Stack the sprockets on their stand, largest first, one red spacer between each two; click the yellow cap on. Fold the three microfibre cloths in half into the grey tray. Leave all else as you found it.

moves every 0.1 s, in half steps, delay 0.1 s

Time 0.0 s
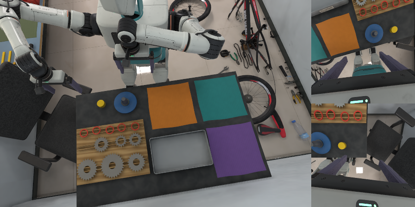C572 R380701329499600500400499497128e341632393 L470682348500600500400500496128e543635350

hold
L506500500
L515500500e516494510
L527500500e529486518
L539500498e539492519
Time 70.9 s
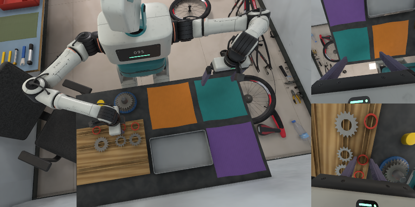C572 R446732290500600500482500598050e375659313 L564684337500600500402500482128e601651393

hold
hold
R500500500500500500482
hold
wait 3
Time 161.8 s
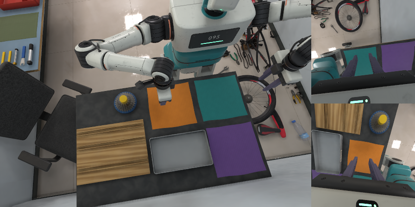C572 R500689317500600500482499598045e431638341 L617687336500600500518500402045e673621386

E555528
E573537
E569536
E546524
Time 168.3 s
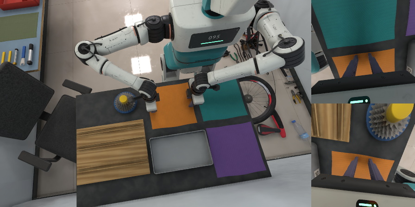C572 R487735320503600500483500599041e420657355 L540735329497600499516500401040e605628338

hold
hold
R500506500
R500506500500500500495 L500506500500500500495
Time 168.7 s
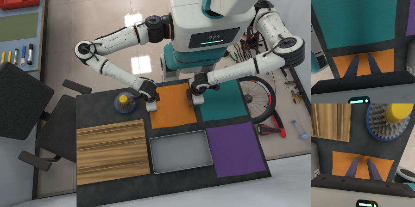C572 R487735320503600500483500599035e420657355 L540735329497600499516500401035e605628338

R500504500
hold
hold
R500504500500500498494 L500506500500500500494
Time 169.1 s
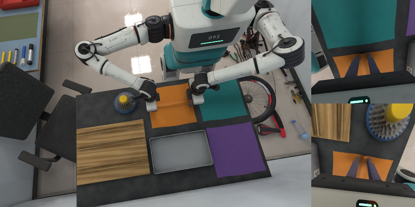C572 R487735320503600500483500599031e420657355 L540735329497600499516500401031e605628338

hold
R500506500
hold
R500506500500500500494 L500506500500500500494
R500504500
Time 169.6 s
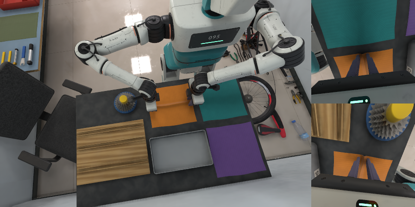C572 R487735320504600500483500599020e420657355 L540735329497600499516500401020e605628338

L500508500
R500506498
R500506498500502500495 L500506500500500502495
hold
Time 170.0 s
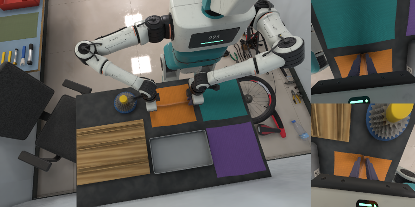C572 R487735320503600500483500599016e420657355 L540735329497600499516500401016e605628338

hold
R500504500
R500504500500500498492 L500506498500500500492
R500504498500500498492 L500506498500500500492
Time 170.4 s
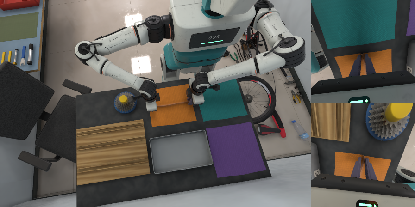C572 R487735320503600500484500599006e420657355 L540735329496600499516500401006e605628338

R500504498500500500495 L500506498500500500495
hold
hold
hold
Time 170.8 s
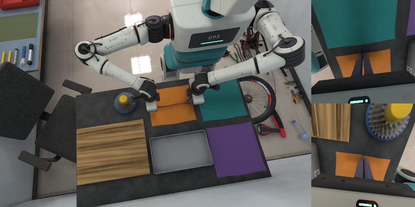C572 R487735320503600500484500599003e420657355 L540735329496600499516500401002e605628338

hold
R500506500
hold
hold
R500504498 L500508500
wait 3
R500500500 L500502498
R500494500 L500496498
